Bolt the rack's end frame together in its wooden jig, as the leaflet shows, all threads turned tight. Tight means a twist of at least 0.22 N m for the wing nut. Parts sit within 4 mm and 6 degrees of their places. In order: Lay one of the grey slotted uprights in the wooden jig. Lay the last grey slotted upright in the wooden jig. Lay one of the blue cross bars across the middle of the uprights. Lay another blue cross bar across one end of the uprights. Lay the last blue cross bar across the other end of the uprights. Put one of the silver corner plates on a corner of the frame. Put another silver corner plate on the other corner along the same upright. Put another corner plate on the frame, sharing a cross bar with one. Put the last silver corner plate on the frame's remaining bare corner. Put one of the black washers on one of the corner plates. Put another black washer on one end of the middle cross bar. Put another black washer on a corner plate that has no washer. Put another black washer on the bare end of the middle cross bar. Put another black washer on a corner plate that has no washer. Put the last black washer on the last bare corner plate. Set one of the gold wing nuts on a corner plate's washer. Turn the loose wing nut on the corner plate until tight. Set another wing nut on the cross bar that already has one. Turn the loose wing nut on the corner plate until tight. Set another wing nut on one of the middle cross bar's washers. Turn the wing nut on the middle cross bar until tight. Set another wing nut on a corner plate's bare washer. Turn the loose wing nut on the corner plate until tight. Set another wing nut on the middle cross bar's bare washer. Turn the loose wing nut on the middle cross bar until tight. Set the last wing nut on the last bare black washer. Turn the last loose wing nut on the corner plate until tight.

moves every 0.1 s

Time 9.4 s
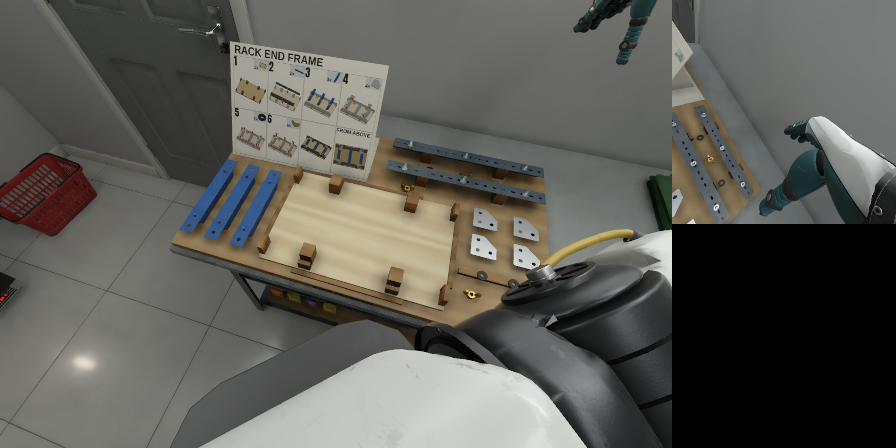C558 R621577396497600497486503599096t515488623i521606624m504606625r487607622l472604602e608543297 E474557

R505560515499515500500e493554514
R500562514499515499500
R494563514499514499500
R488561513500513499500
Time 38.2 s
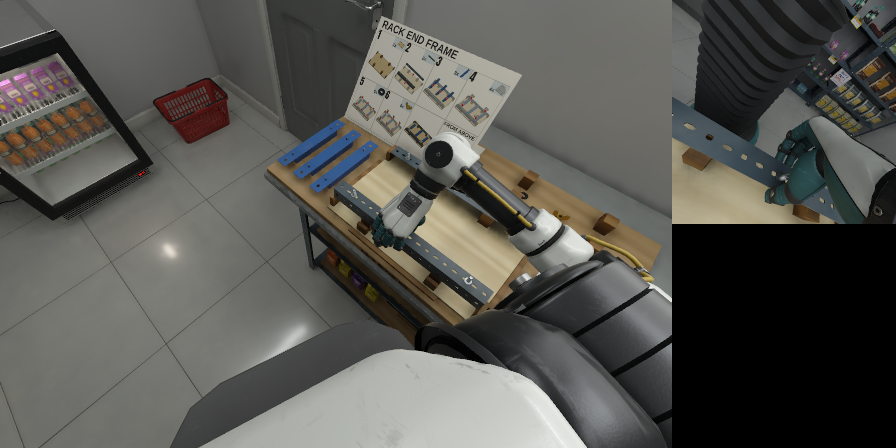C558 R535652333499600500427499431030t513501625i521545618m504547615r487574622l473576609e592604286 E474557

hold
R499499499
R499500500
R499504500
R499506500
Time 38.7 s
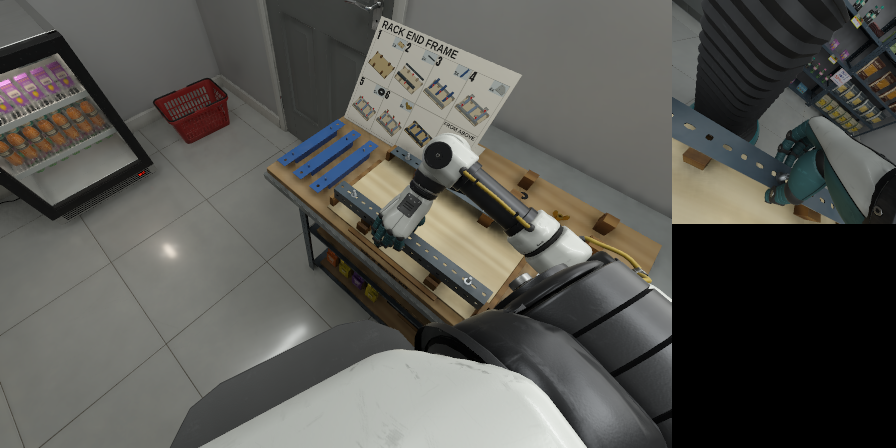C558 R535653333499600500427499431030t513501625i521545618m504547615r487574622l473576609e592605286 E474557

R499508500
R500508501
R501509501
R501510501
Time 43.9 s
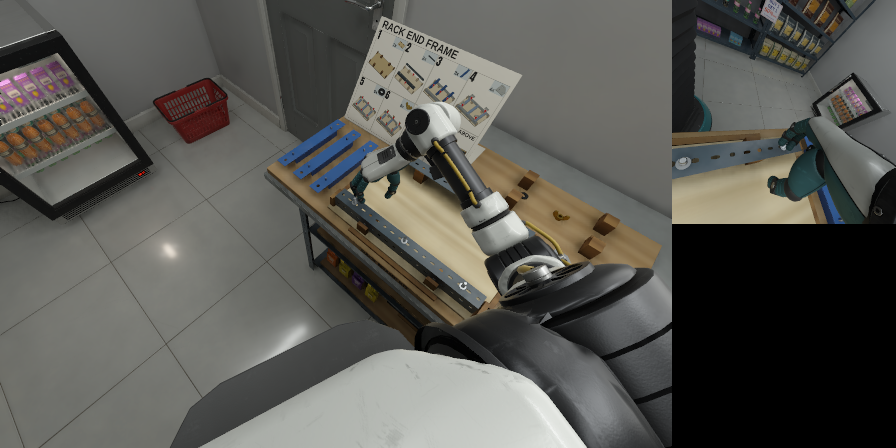C558 R523649365500600500401500490048t515516624i524579626m506580625r490540566l479539560e572613298 E474557

R480499547501530499500t499497500i500501500m500500501l501500500
R480498547501529499500t499492501r500501501l500500501
R480498547501529499500m500502501l500500501
R480499547501530500500
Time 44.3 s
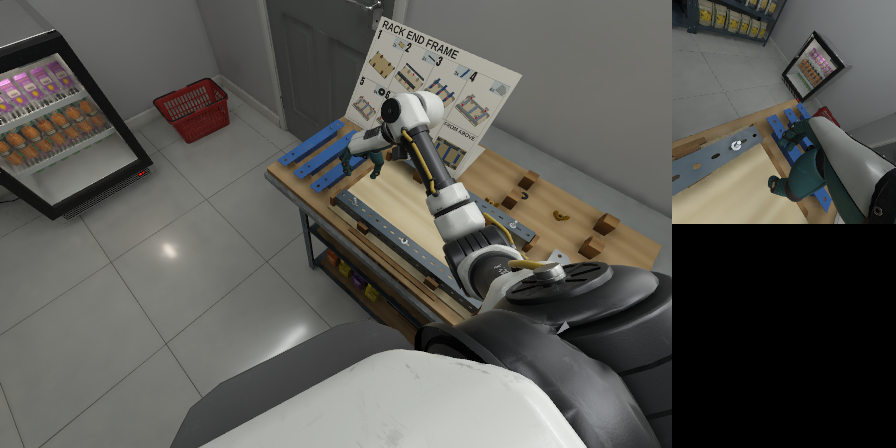C558 R516649384500600499404500529047t515516624i523578625m506578626r490540566l479539559e556614304 E474557

R481506545501529499500
R482514544501528499500
R485521535501522499500
R490522524501516499500
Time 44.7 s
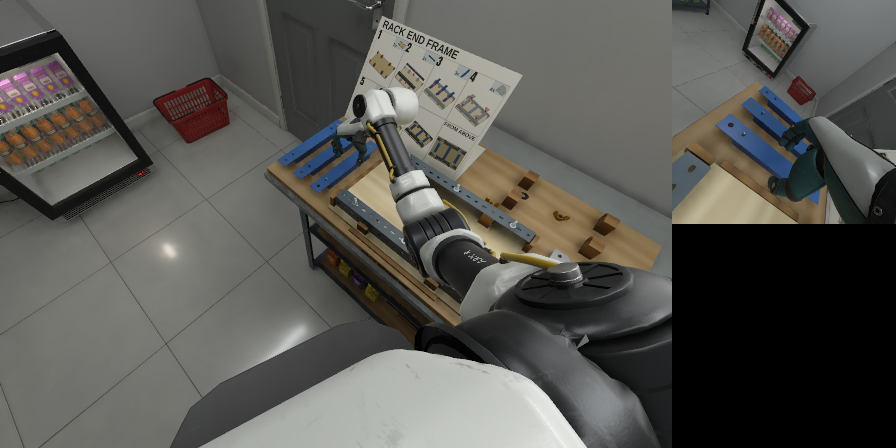C558 R509653401500600498422501563048t515516624i523578625m506579626r490541566l478539560e540611311 E474557

R495515512501509499500
hold
hold
hold
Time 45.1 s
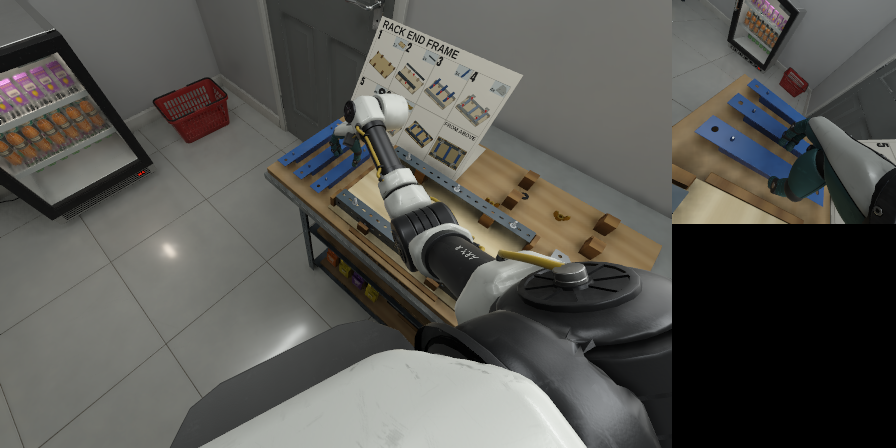C558 R507659406500600499429501571048t515516624i523578625m506579626r490541566l478539560e536610312 E474557

R500498498501500500500
hold
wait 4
R500498498
hold
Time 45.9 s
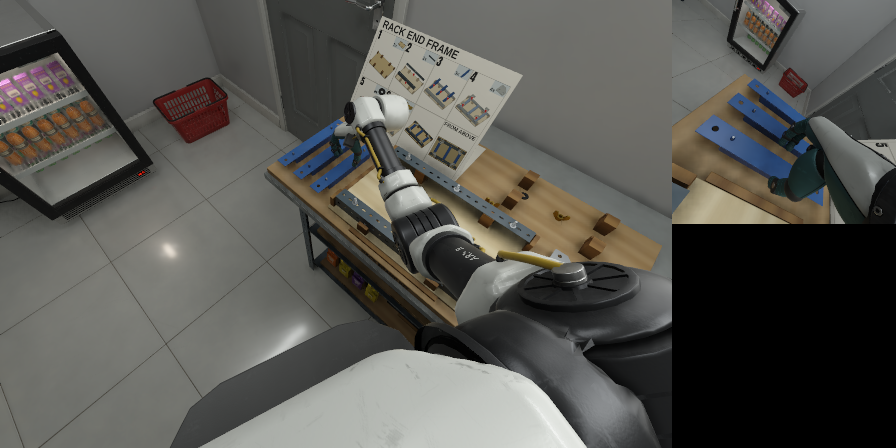C558 R507659406500600500429500571048t515516624i523578625m506579626r490541566l478539560e536611312 E474557

hold
R500498499
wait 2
R499506498
R499513498
R498516498
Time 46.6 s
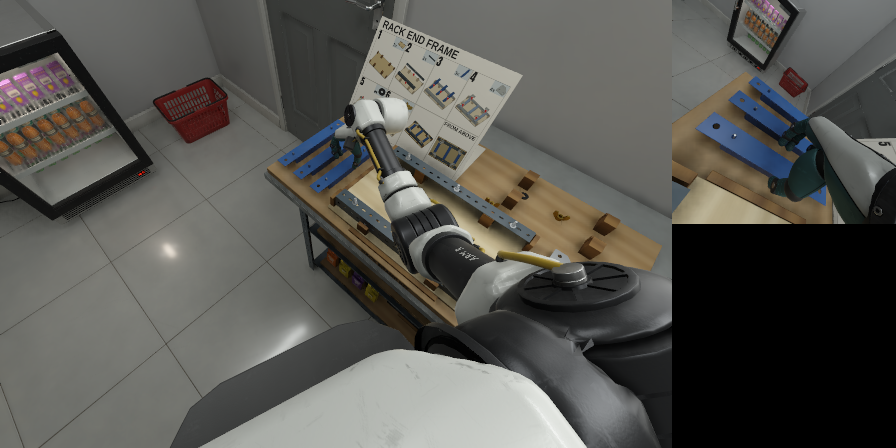C558 R507662406500600499429501571048t515516624i523578625m506579626r490541566l478539560e536611312 E474557

R499513499
R499510499
R500507499
R499503498
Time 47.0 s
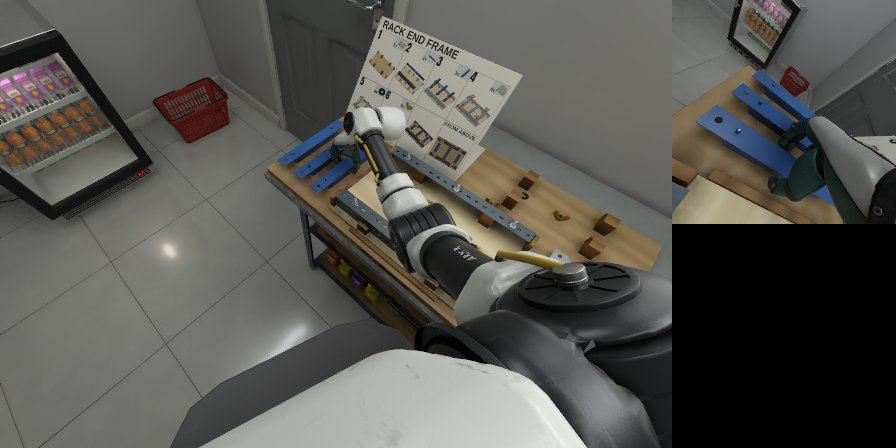C558 R507667406500600499429501571048t515516624i523578625m506579626r490541566l478539560e535610312 E474557

hold
hold
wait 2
R500500499m500500499
R500502499
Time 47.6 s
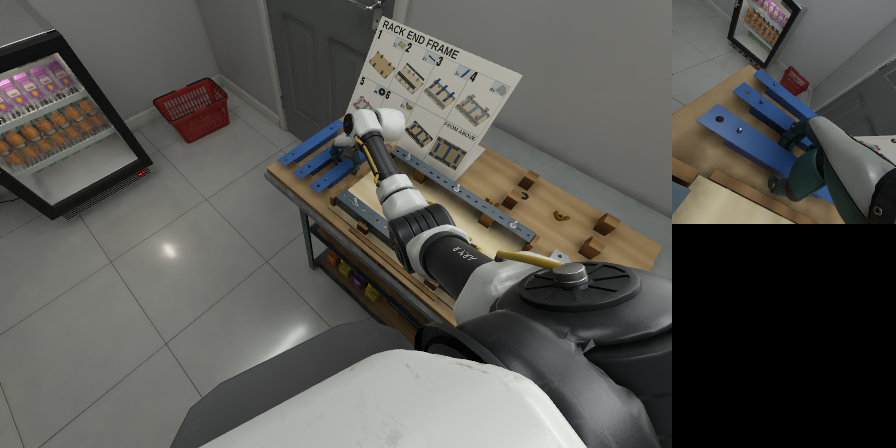C558 R507667406500600500429500571048t515516624i523578625m506578626r490541566l478539560e535611312 E474557

R500503499
R499503499
R499503499
R499498498m500502501
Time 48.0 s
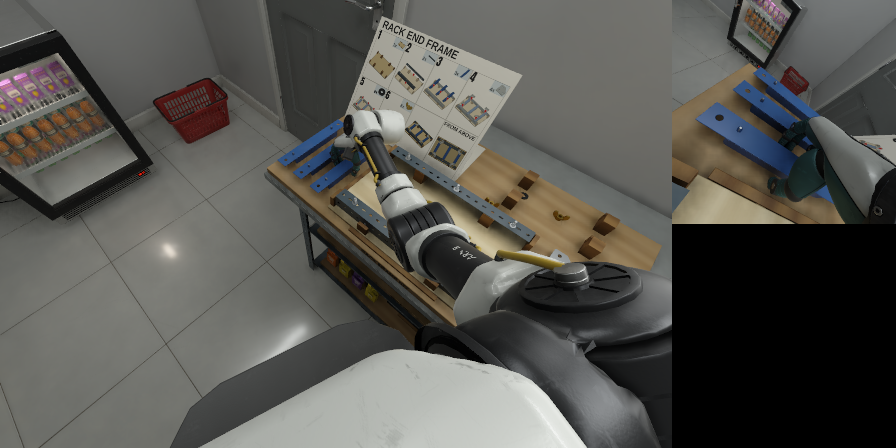C558 R507668407500600500429500571048t515515624i524578625m506577625r490541566l478539560e534610313 E474557

R500498498
hold
hold
hold
hold
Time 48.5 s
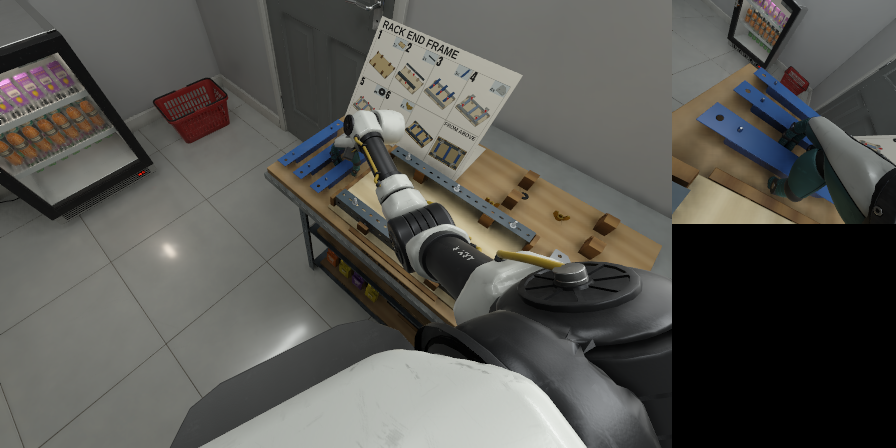C558 R507668406500600500429500571048t515515625i523578625m506578625r490541566l478539560e535610312 E474557

Rt500512500i500488500m500488500
R499498499
Rt500512500i500487500m500488500
Rt500505499i500498499m500499499
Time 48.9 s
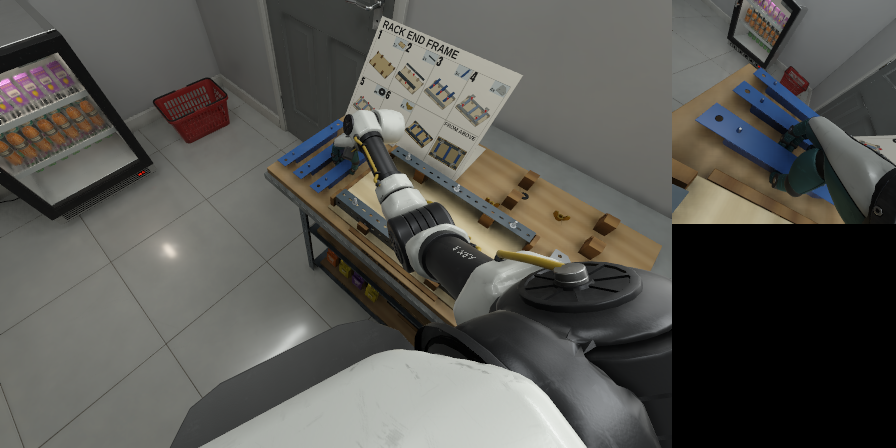C558 R507668406500600500429500571032t515522625i524569626m506569626r490541566l478539560e535610312 E474557

Rt502519494i499493497m500494496r500500497l500500498
Rt503532488i498486495m499488494l501500497
Rt504534487i498483495m499485494r500500497
Rt504533488i498481495m499483494r500500497l501501497
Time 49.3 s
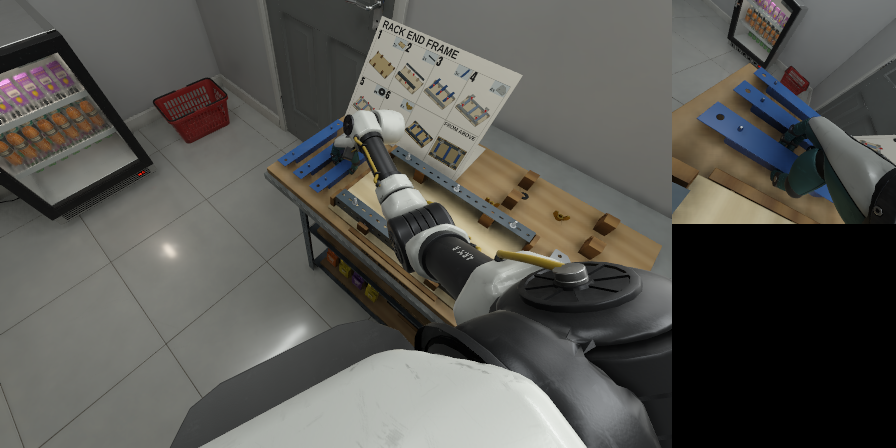C558 R507668406500600499429500571030t515525624i524570625m506570625r490540563l479539557e534610312 E474557

Rr500500497
Rr500500497l500500498
Rt503534487r500500497l500500498
R500497498
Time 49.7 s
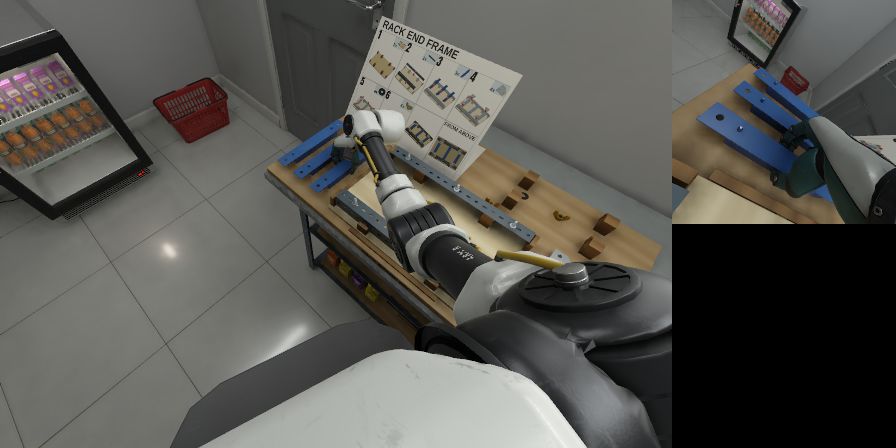C558 R507668406500600500429500571030t515524624i524569625m506569625r490540560l479540554e535610312 E474557

R500490498r500501497l500501498
R500479499
R499463500
R499454499t504534487r499501499l500501499
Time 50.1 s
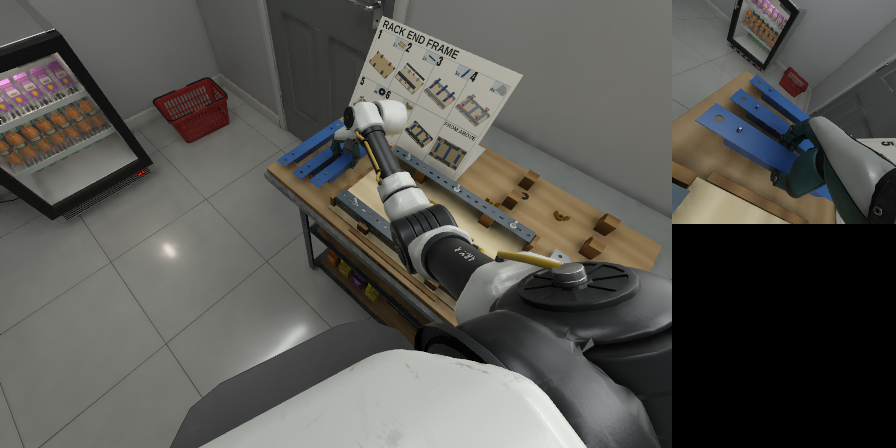C558 R507660406500600500429500571030t515525624i524569625m506570625r490541557l479541552e536611311 E474557

R499454499
R500463498500499500500
R500476493500497500500r500501499
R501488485500495500500
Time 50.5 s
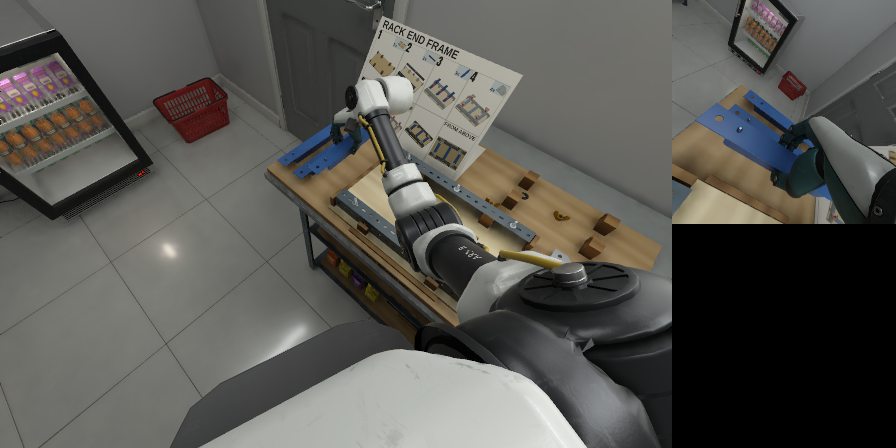C558 R507648405500600500428500569030t515525624i524569625m506570625r490542556l478541551e538610312 E474557

R503496469501489499500
R506498457502485498500
R506498457502485498500
R504497468501489499500
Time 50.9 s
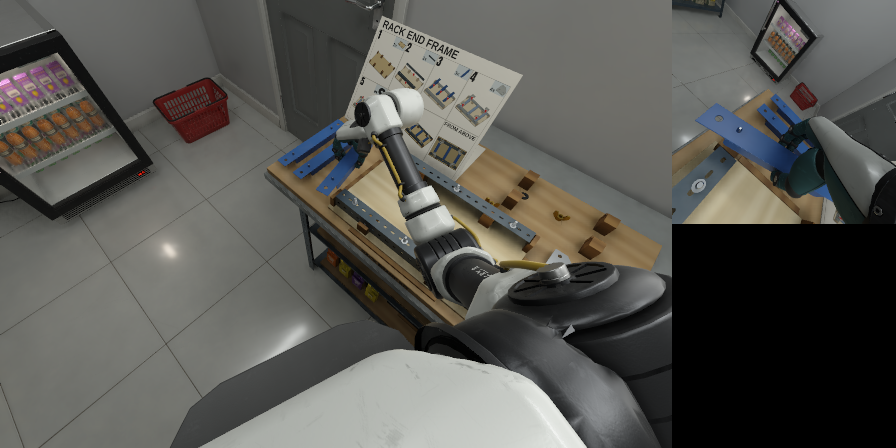C558 R509647391502600503417500556030t515525624i524569625m506570625r490543556l478541551e546617304 E474557

R501497483500494500500
hold
hold
R499498499
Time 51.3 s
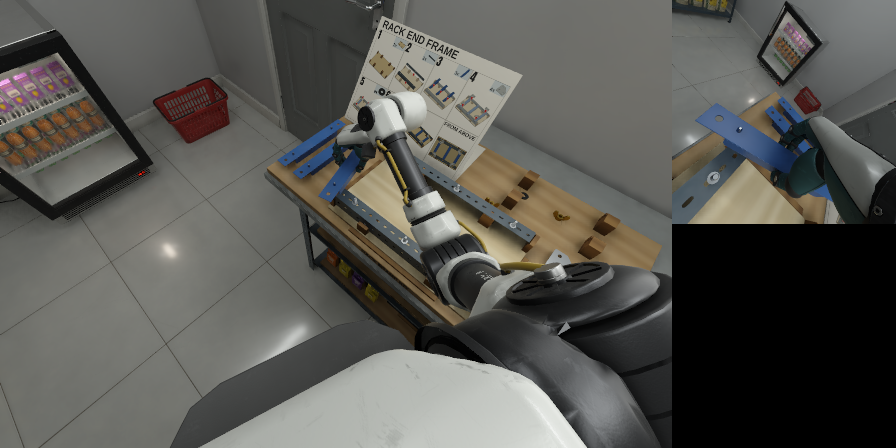C558 R509647388502600503415500553030t515525624i524569625m506570625r490543556l478541551e549618301 E474557

hold
B496499495
B486497482
B471495463
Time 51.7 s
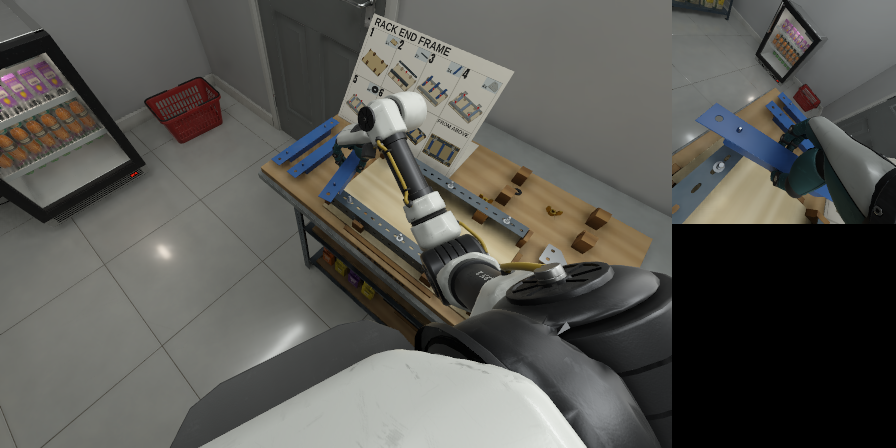C558 R510648387502600502415501553030t515525624i524569625m506570625r490543556l478541551e551618299 E474557

B459494448
B452493440
B452492441
B460493450
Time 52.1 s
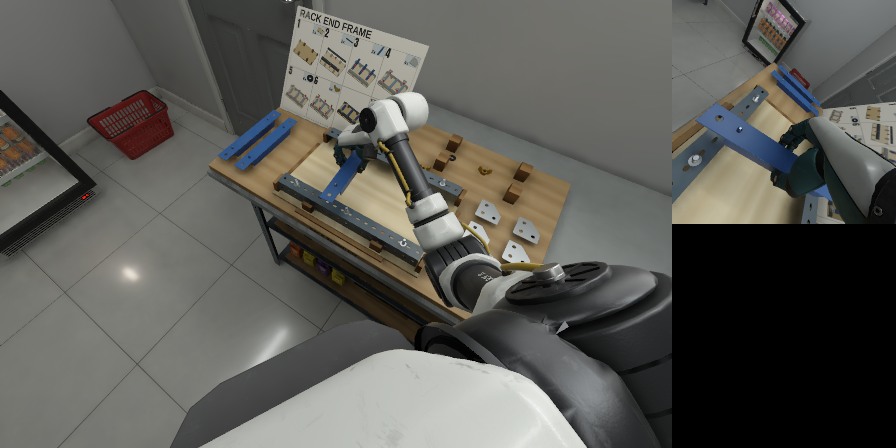C557 R509647388502600503415500553030t515525624i524569625m506570625r490543556l478541551e546618305 E474557

B473495465
hold
hold
hold
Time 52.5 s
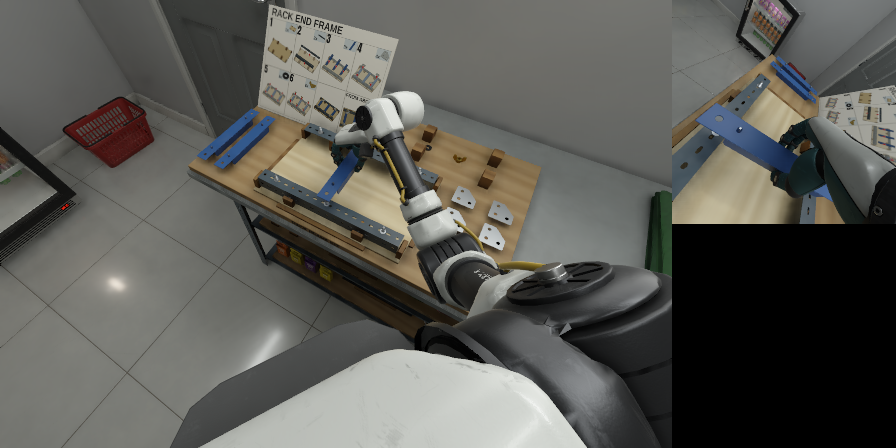C558 R508648389502600502415500553030t515525624i524569625m506570625r490543556l478541551e547618302 E474557

hold
hold
hold
hold
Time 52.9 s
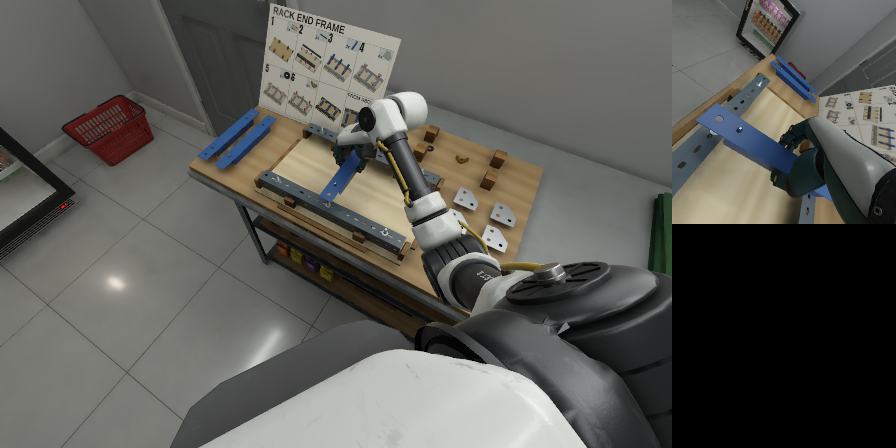C558 R509647388502600503415500553030t515525624i524569625m506570625r490543556l478541551e549618301 E474557

hold
hold
Rt505534487i497481494
hold
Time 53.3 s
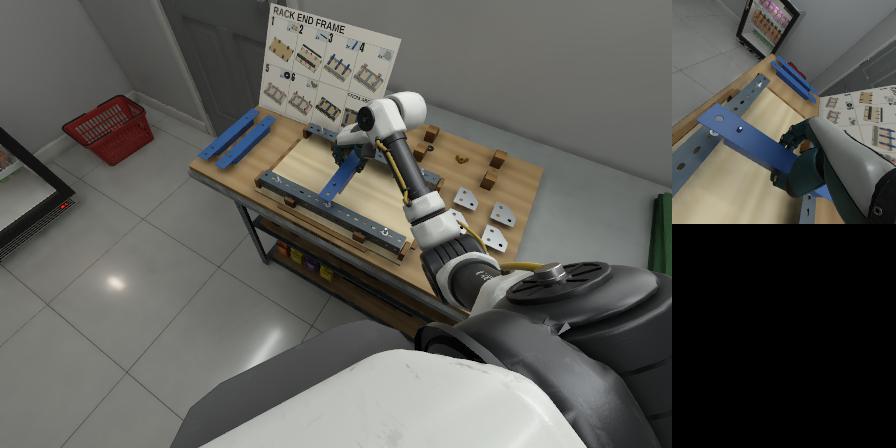C558 R509648388502600502415501553030t515525624i524569625m506570625r490543556l478541551e549618301 E474557

R500498498
R502501499500501501500
R502506500500501502500
R502514500500501502500
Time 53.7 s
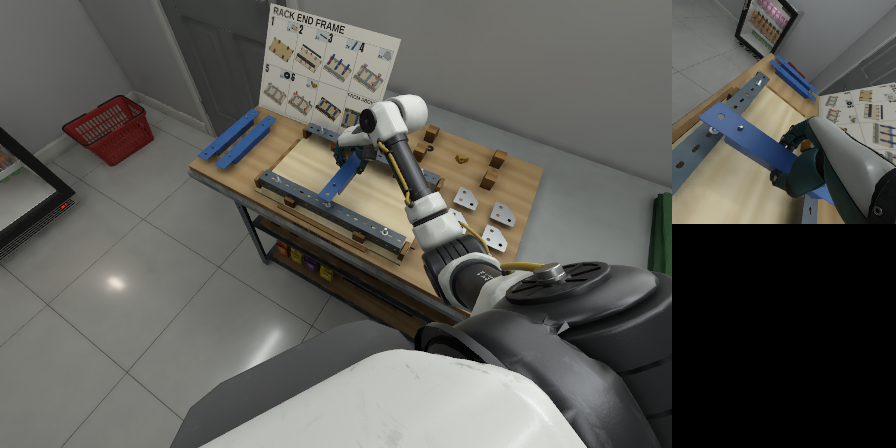C558 R510650388501600502415499553030t516524624i523569625m506569625r490543556l478541551e550618301 E474557

R500516499
R499511498
R499503498
hold
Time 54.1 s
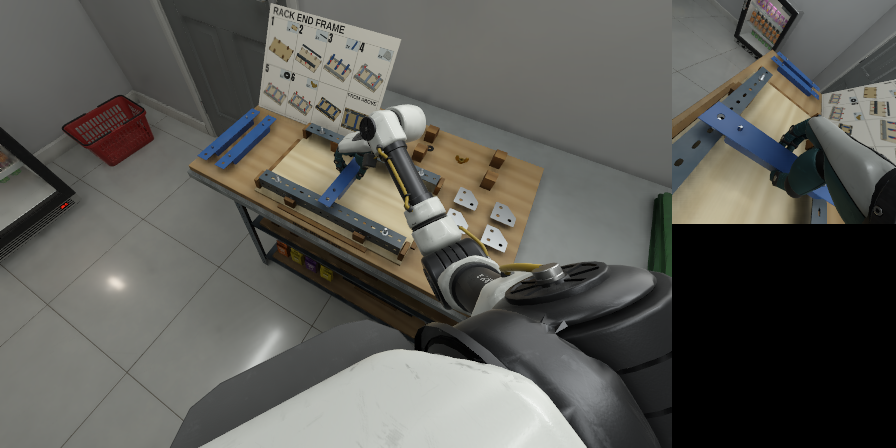C558 R510654388500600502416499554030t516524624i523569625m506569625r490543556l478541551e549619300 E474557

hold
hold
R499498499501499500500
R499499499501497500500
R499500499
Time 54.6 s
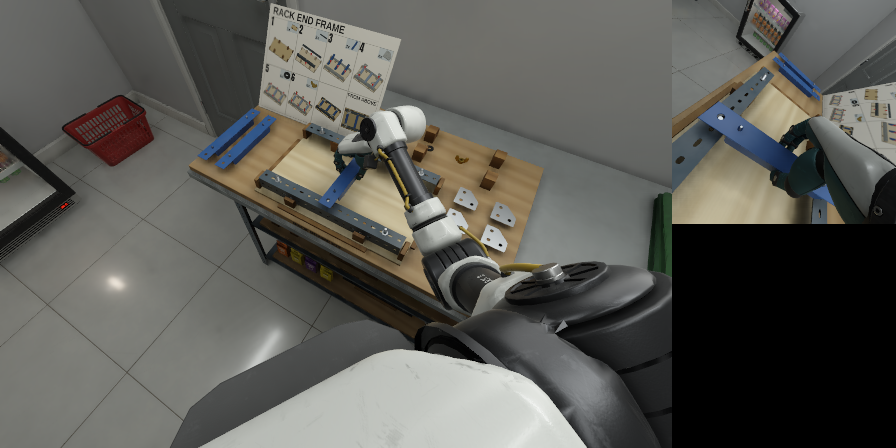C558 R510655388500600503415498552030t516524624i523569625m506569625r490543556l478541551e550619300 E474557

R499500499
R499500499
R498500498t503534487
R498500498
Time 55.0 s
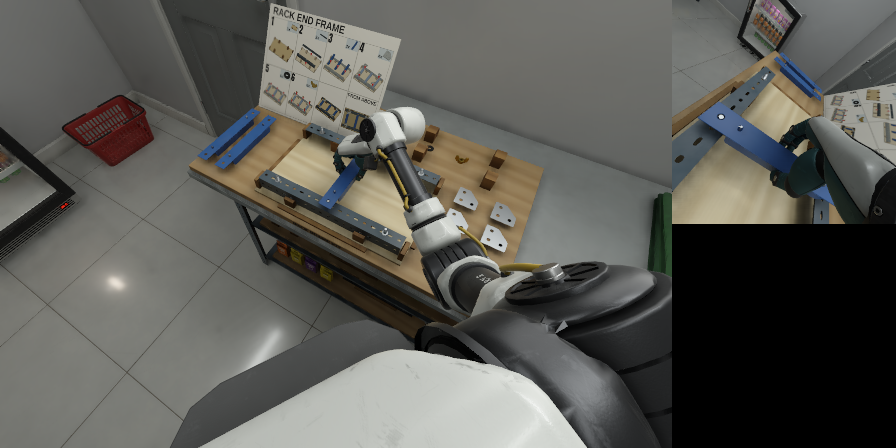C558 R509656388500600503414498551030t515524624i523569625m506569625r490543556l478541551e549619300 E474557

R498500498500501500500
R499500499
R500500499501499500500
R500500499
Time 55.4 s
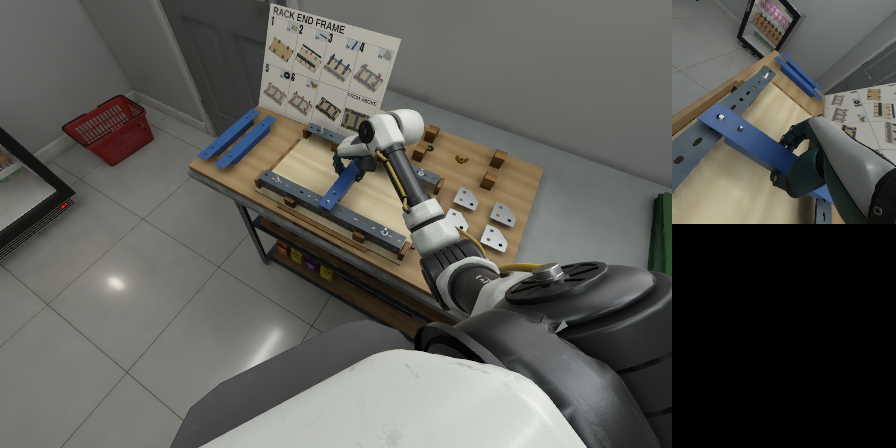C558 R509657388500600504414498551030t515524624i523569625m506569625r490543556l478541551e549619300 E474557

R500500499
R500500499500499500500
R499500500
R500501500499499500500
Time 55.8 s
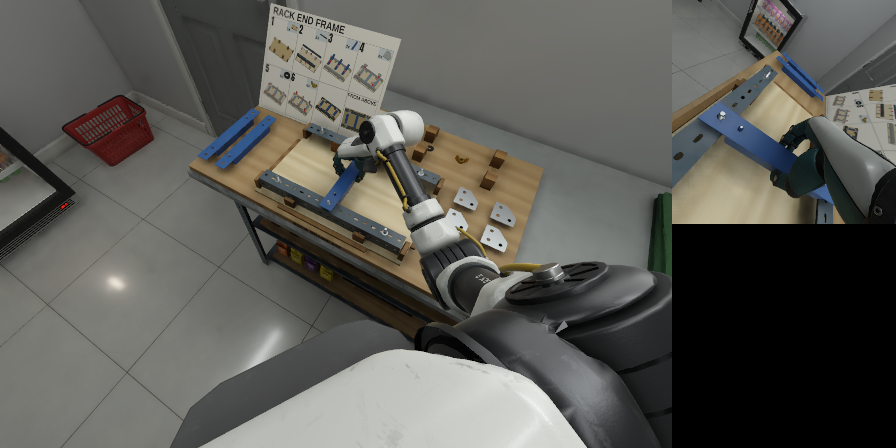C558 R509658389500600504414498550030t515524624i523569625m506569625r490543556l478541551e549619300 E474557

R500502499499500501500
R500503498498501501500
R500504498498501501500
R500503499498500501500
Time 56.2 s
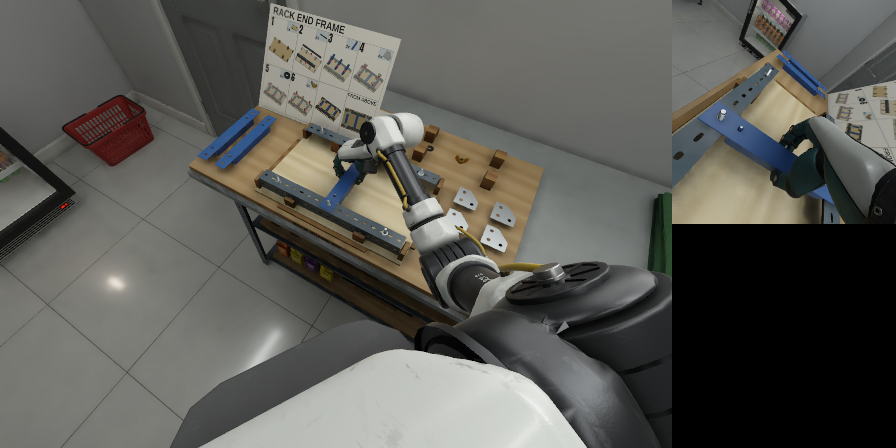C558 R509660388499600501414498551030t515524624i523569625m506569625r490543556l478541551e548619300 E474557

R500500499
hold
Rt502534487
hold
R499498498t502529490i499484495m500487496
Rt500513497i499493498m500494498
Rt500499500i500501500m500501500
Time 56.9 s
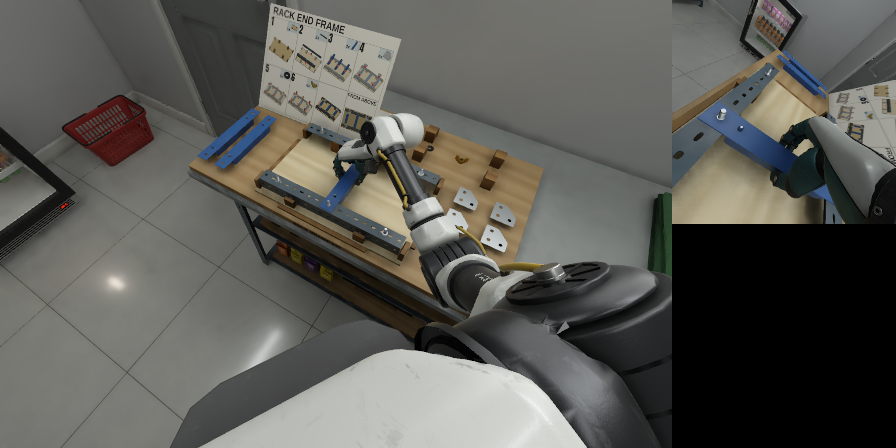C558 R509661388498600500414498551031t515524624i523570625m506570625r490543556l478541551e548619301 E474557

Rt500497500i500503500m500502500
Rt500496500i500504500m500504500
Rt500490500i500509500m500509500r500500503l500499502
Rt500492500i500506500m500507500r500499504l501497503
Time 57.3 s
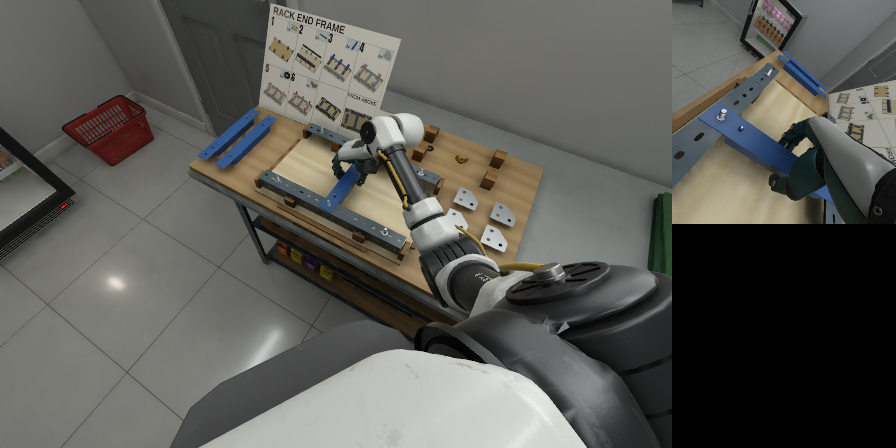C558 R509661388498600500414498551046t515516625i523577626m506577626r490542558l478541552e548619301 E474557

Rt500496500m500503500r500498507l501498505
hold
Rt500501500r500500503l500500503
Rr500500502
Rr500500502l500500502
hold
